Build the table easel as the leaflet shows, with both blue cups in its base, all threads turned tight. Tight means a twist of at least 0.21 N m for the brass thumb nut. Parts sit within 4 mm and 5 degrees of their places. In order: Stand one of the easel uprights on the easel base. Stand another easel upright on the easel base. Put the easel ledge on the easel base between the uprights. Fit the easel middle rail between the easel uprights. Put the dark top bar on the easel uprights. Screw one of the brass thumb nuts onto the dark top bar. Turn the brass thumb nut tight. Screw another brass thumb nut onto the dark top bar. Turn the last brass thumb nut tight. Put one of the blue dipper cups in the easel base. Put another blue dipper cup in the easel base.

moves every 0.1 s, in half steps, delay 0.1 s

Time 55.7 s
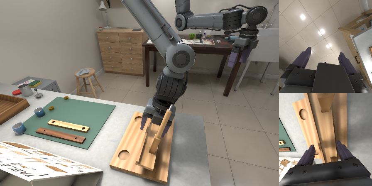C534 R509602338479598507593522472071e479476358 L625572414500600500413500451094e571528483

R422468525
R423472523
R442480518
R465488513
R485494506
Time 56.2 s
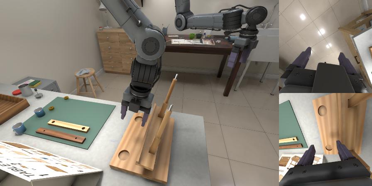C534 R491594343479598507593522472071e461467349 L625572414500600500413500451094e571528483

hold
hold
hold
R491502504500504500492
R480504507498510499500
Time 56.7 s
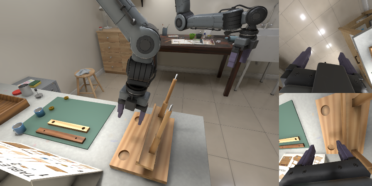C534 R489594344479597507593522471071e460467349 L625572414500600500413500451094e571528483

R462508511497520498500
R447510516497528498500
R437510517497532498500
R436510519495532497492e417510504
R434510520495534497500e415512507
